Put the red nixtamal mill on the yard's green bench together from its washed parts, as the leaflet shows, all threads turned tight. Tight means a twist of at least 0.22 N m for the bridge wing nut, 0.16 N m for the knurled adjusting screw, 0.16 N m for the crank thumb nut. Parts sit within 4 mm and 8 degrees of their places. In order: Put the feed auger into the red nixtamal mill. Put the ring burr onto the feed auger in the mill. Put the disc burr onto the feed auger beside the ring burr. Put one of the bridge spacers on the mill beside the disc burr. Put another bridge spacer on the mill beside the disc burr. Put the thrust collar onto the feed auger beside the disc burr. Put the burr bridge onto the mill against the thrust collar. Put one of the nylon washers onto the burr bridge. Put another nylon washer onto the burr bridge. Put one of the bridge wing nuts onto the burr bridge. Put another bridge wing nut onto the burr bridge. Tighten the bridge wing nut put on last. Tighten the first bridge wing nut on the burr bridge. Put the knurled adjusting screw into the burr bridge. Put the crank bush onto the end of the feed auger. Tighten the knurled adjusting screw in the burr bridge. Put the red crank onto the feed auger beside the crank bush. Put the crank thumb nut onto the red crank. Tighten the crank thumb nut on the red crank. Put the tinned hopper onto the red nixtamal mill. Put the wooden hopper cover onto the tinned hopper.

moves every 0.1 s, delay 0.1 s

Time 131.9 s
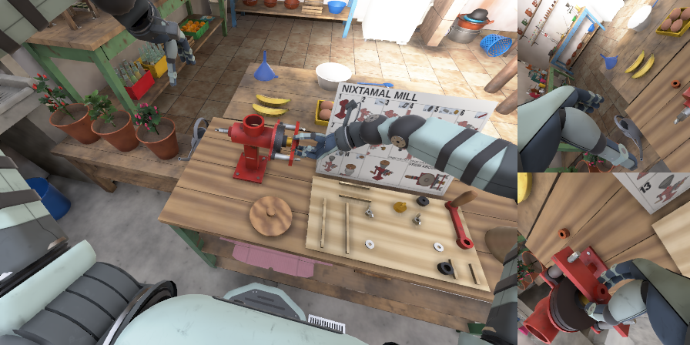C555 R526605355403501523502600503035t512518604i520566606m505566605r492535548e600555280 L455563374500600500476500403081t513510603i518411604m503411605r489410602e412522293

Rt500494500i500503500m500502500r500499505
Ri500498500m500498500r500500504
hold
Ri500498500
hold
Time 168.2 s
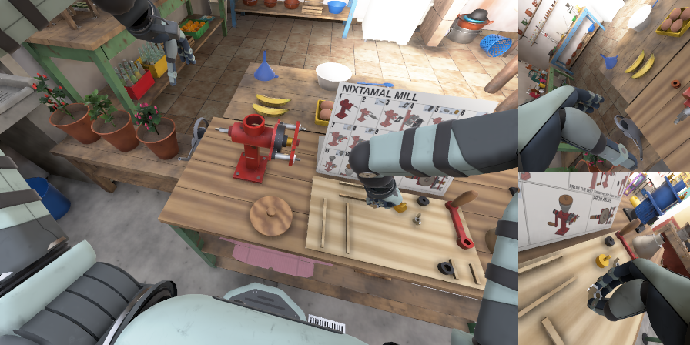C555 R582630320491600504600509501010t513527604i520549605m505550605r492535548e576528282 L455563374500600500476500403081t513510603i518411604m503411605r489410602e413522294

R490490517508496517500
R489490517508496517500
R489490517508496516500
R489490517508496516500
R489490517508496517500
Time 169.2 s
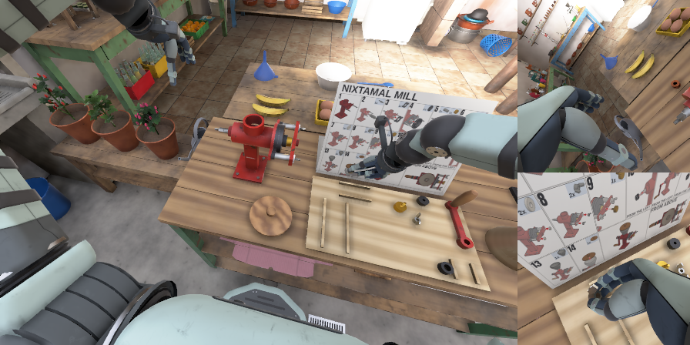C555 R568619341435572524576561524010t513528604i520549605m505550605r492536547e600532267 L455562374500600500476500403081t513510603i518411604m503411605r489410602e413522294

R489491517508496516500
R488491517508496516500t501511497i499494498m500494497r500501500
R488491518508496516500t502513496i499493497m500493497
R488491518508496517500
R488491517508497517500t502514496
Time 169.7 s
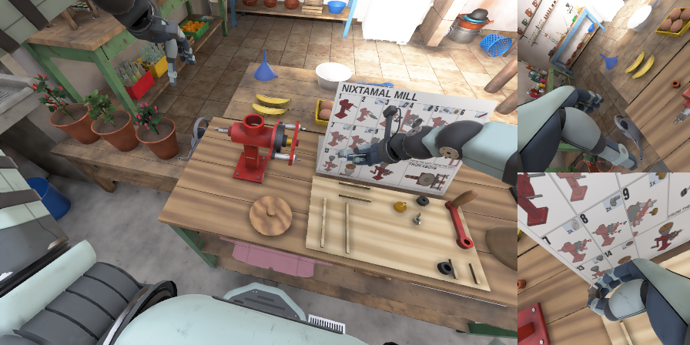C555 R561613351415544527552576539009t513528604i520549605m505550605r492536547e607542266 L455562374500600500476500403081t513510603i518411604m503411605r489410602e413522294

R488492517508497517500i499494498
R487491518508496516500
R484492518508496515500
R478492518507497515500
R473494516505498512500
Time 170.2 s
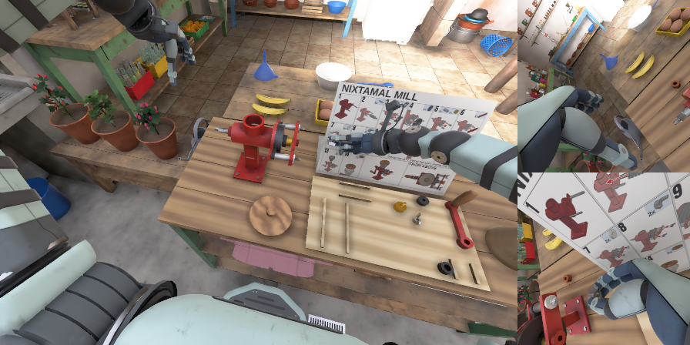C555 R553607361404513525524581553009t513528604i520549605m505550605r492537547e609553270 L455562374500600500476500403081t513510603i518411604m503411605r489410602e412522294

R470496512503499506500
R476498506502500502500t501511496i499494498
R489499502501500501500t500509497i499495499m500495498
R498499499
hold
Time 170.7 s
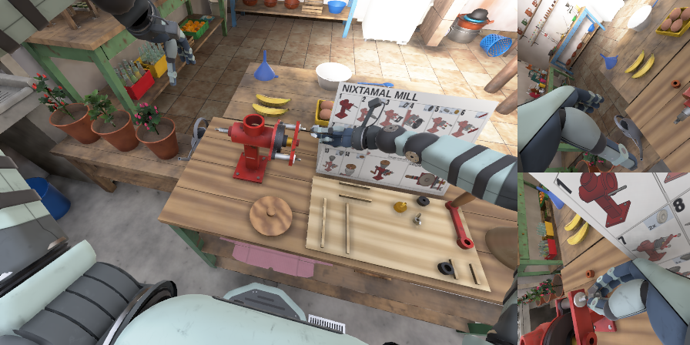C555 R542606367403500523513581558009t513528604i520549605m505550605r492537547e605559276 L455562374500600500476500403081t513510603i518411604m503411605r489410602e413522293

hold
hold
R495500501500503499500
R491500502500505498500
R492499501
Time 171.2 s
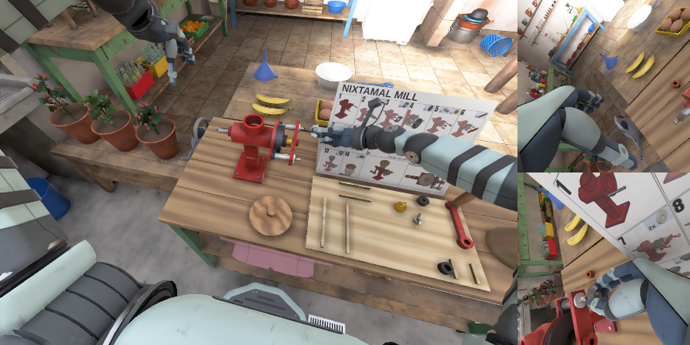C555 R540606368403501526516581557009t513527604i520549606m505550605r492537547e604558277 L455562374500600500476500403081t513510603i518411604m503411605r489410602e412522293

R495499500
R497500500
R496500500
R495499500
R496499499
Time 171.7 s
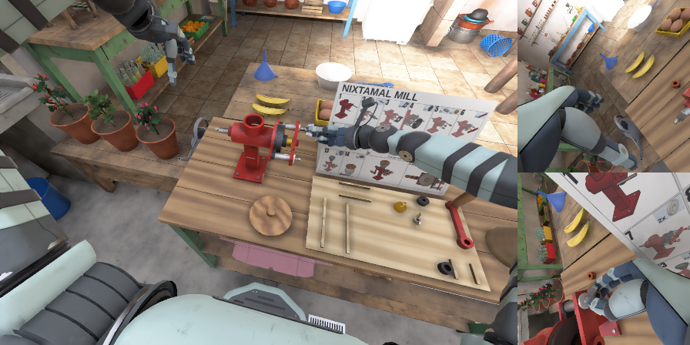C555 R538606369404501527517581557009t513527604i520549606m505550605r492537547e603558278 L455562374500600500476500403081t513510603i518411604m503411605r489410602e412522293

R498499499
hold
R500500499
hold
hold
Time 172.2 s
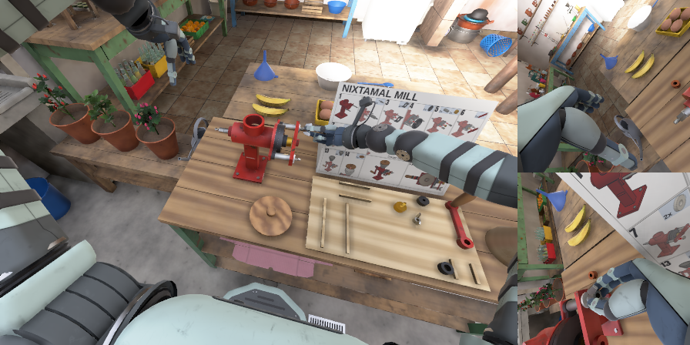C555 R537606369404501527517581557009t513527604i520549606m505550605r492537547e603558278 L455562374500600500476500403081t513510603i518411604m503411605r489410602e413522293

hold
R497499499
R494499500498500501500
R495500500487500503500t502510497i499495498
R498501499475500506500
R499502499469500507500t502512497m500494498
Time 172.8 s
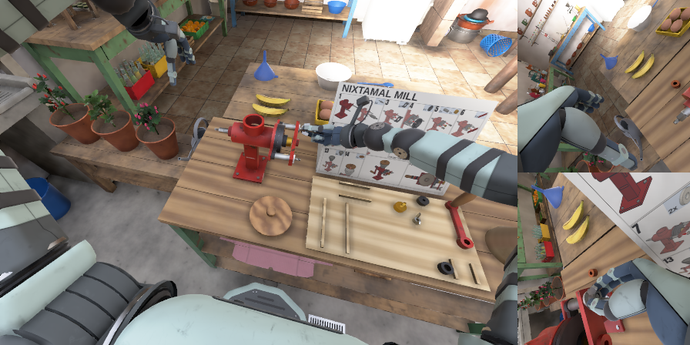C555 R535606369404502527515585550009t513527604i520548605m505550605r492537547e601557280 L455562374500600500476500403081t513510603i518411604m503411605r489410602e412522294

R499502498468500507500t503513496i498495498m500494497
R499503498468500507500t504515495i498495498
R499503497470500506500t503512496i499496498m499496498
R499502497480500504500t501504499i500499500m500499500
Rt500501500i501501500m500501501
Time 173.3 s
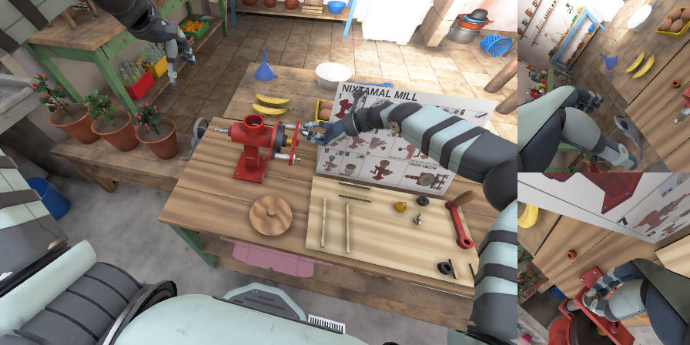C555 R535606369403504525502600493009t512526605i519547605m505548604r492537547e590558288 L455563374500600500476500403081t513510603i518411604m503411605r489410602e413522293

Rt500501500m500502500
Rt500501500i500502500m500502500
R499501498t500501499m500502500
Rt500499499i500503500m500504500
Rt500496499i500508500m500507500r500499502
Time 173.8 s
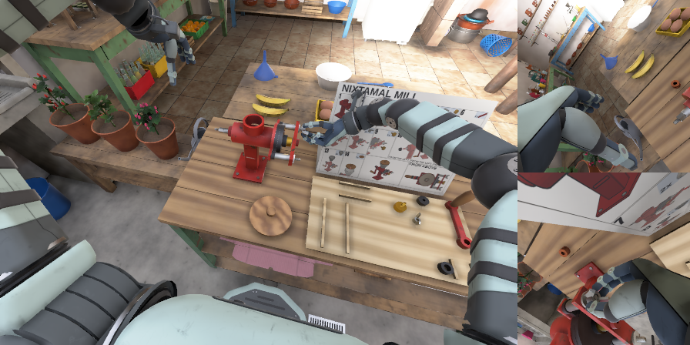C555 R535607368403504525501599489015t512522605i520550605m505551605r492537547e590558288 L455562374500600500476500403081t513510603i518411604m503411605r489410602e412522293

Rt501493499i500510500m500509500r500498505
Rr500498505
Rt501498500r500499505
Rt500501500r500499504
Rt500502501
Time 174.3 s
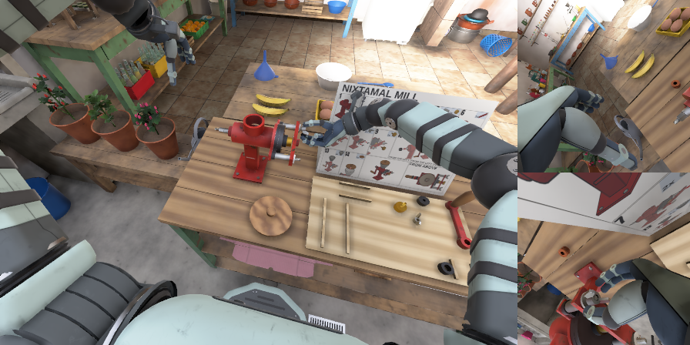C555 R535607368403504525501599489031t513516604i520560605m505560605r492534552e590558288 L455562374500600500476500403081t513510603i518411604m503411605r489410602e413522293

hold
Rr500500501
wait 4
R501500498
hold
hold
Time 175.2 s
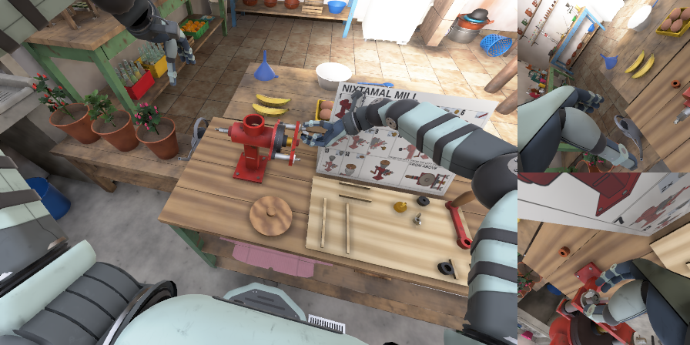C555 R535607368403504525501599489029t513518605i520560605m505560605r492534556e590558288 L455562374500600500476500403081t513510603i518411604m503411605r489410602e413522293

hold
R518500493500500499500t500498500i500503501m500502501
R537500486499501496500
R545501478497501489500i500502500m500502500
R545503472495500482500
R543504469493501478500
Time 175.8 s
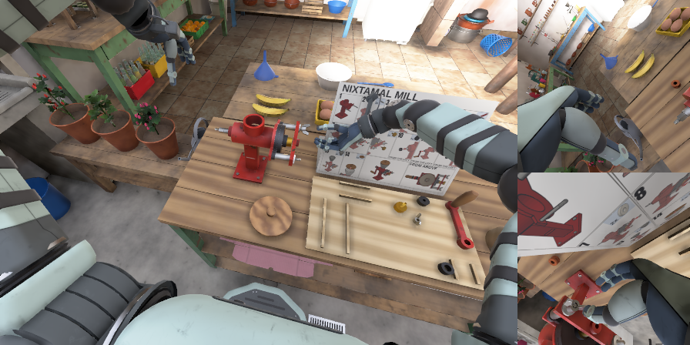C555 R547608363404512526509599487033t513516605i520563606m505562606r492534556e595553283 L455562374500600500476500403081t513510603i518411604m503411605r489410602e412522293

R541505468492501477500
R540505468492501476500
R540505467493501475500
R540506468493501475500
R541506468492501475500
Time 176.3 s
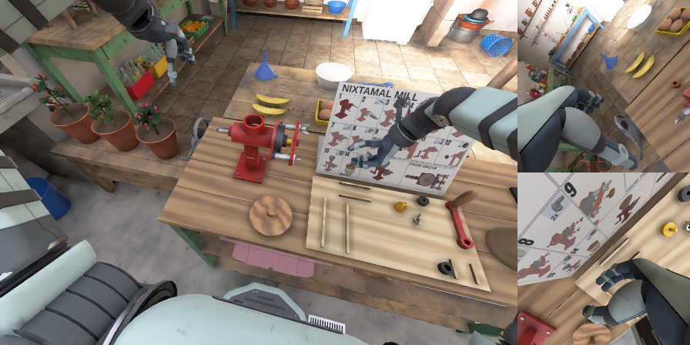C555 R571613346419554523548584474034t513516605i520563605m505563605r492534556e595536275 L455562374500600500476500403081t513510603i518411604m503411605r489410602e413522293

R540506468492501475500
R539506468492501475500
R538507468493501476500
R539507468493501476500e488494504
R539507468492501475500e488498507
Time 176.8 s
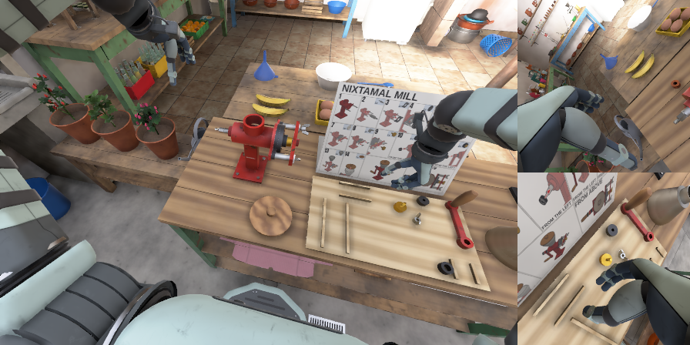C555 R596619327456589513581546463034t513516605i520563605m505563605r492534556e586525273 L455562374500600500476500403081t513510603i518411604m503411605r489410602e413522293

R539509469492501475500e487501510
R538511469493501476500
R534514471493501478500
R522520481496501486500
R511525491498500493500
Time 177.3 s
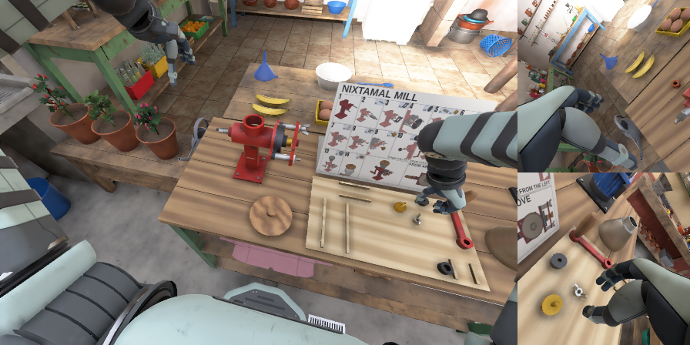C555 R615624312494600502591506458034t513516605i520563605m505563605r492534556e582526277 L455563374500600500476500403081t513510603i518411604m503411605r489410602e413522294

R504517496
hold
hold
hold
hold
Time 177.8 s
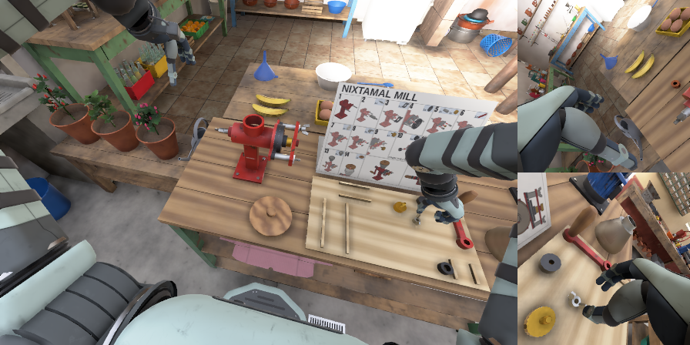C555 R618631310500600500591500458034t513516605i520563605m505563605r492534556e582531281 L455563374500600500476500403081t513510603i518411604m503411605r489410602e412522293

hold
hold
R500500500
hold
hold
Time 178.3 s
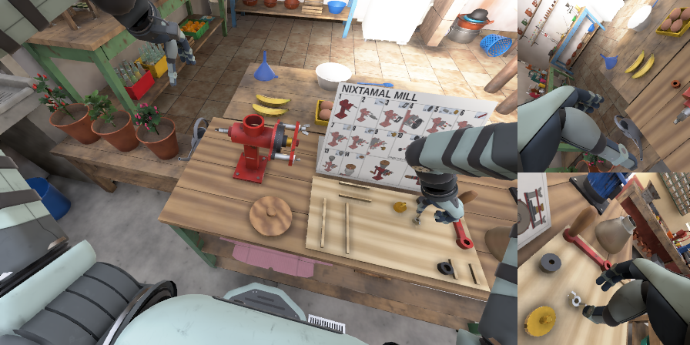C555 R618632310500600500591500458034t513516605i520563605m505563605r492534556e582531281 L455563374500600500476500403081t513510603i518411604m503411605r489410602e412522294

hold
R500511500
R499522501500501500500
R500522501
R500517500
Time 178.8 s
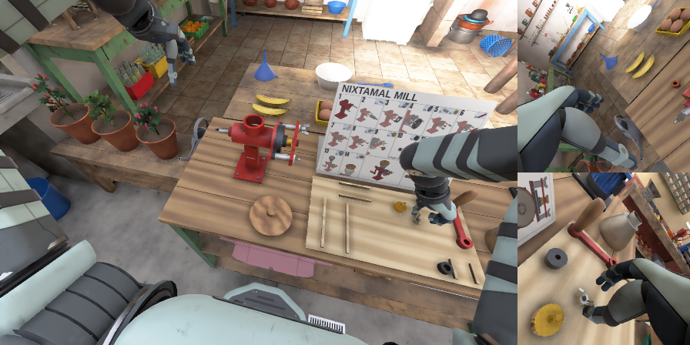C555 R618639311500600499590500457034t513516605i520563605m505563605r492534556e583537284 L455563374500600500476500403081t513510603i518411604m503411605r489410602e412522294

R500514499
R500513498
R500508498
hold
hold
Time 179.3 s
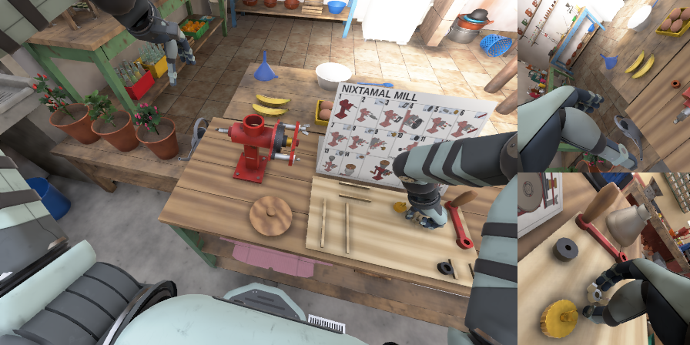C555 R618644311500600500590500457034t513516605i520563605m505563605r492534556e583541286 L455563374500600500476500403081t513510603i518411604m503411605r489410602e412522293

hold
Rt500505500i500497500m500497500
Rt500507500i500496500m500495500
Ri500496500m500495500
Rt500506500i500496500m500495500
Rt500505500i500496500m500495500
Rt500505500i500496500m500495500
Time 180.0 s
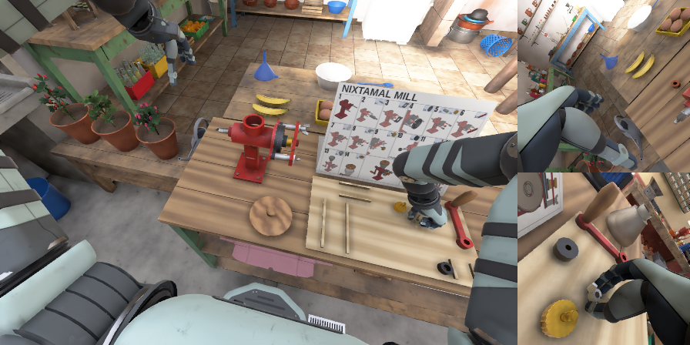C555 R618644311500600500590500457020t513524605i520557605m505556605r492534556e583541286 L455563374500600500476500403081t513510603i518411604m503411605r489410602e412522293

Rt500505500i500496500m500495500
Rt500505500i500496500m500495500
Rt500502500i500495500m500499500
Rt500502499i500499500m500499499
Rt500508497i499498499m500497498r500500499
